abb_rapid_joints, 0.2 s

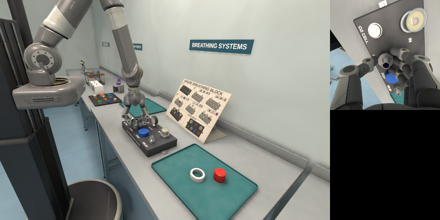R joints -12 30 -14 137 28 16 -33, 423 -14 85, 4 0 -100, 100 -5 4, 38, tips 0 -30 175, 30 21 176, 0 31 178, -30 21 176. Torso joints 849. Base. Camera 355 -786 487, 26 88 -39, 96 -27 4
MoveAbsJ [-11.5,29.9,-14.4,137.2,27.7,15.7,-32.8], vmax, fine, tool0;
g_MoveTo 38.0;
Set_thumb [0.0,-29.9,175.0];
Set_index [30.3,21.3,176.3];
Set_middle [0.0,31.4,178.4];
Set_ring [-30.3,21.2,175.9];
Set_torso [849.2];
Set_base [0.0,0.0,0.0];

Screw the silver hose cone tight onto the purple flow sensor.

MoveAbsJ [-19.5,31.3,-22.0,136.9,36.9,18.0,-13.6], vmax, fine, tool0;
g_MoveTo 23.3;
Set_thumb [0.0,-18.4,171.7];
Set_index [30.3,21.2,176.3];
Set_middle [0.0,19.1,175.9];
Set_ring [-30.3,21.6,175.8];
Set_base [0.1,0.0,0.0];
